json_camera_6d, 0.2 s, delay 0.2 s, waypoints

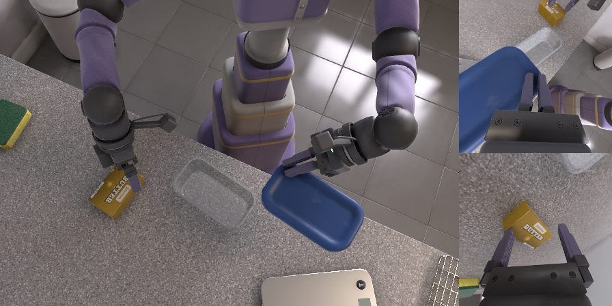R -196 37 792, 4 65 76, 50 65 -58, 68. L 107 24 704, -80 34 49, -18 -92 34, 7. Camera 839, 4 -35 -93
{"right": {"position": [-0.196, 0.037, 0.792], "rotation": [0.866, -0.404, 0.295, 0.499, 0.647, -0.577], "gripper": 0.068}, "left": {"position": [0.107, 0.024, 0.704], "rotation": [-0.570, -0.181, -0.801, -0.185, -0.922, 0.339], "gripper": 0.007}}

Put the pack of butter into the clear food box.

{"right": {"position": [-0.211, 0.045, 0.785], "rotation": [0.706, -0.565, 0.427, 0.706, 0.604, -0.369], "gripper": 0.068}, "left": {"position": [0.107, 0.024, 0.704], "rotation": [-0.573, -0.179, -0.800, -0.190, -0.920, 0.343], "gripper": 0.000}}
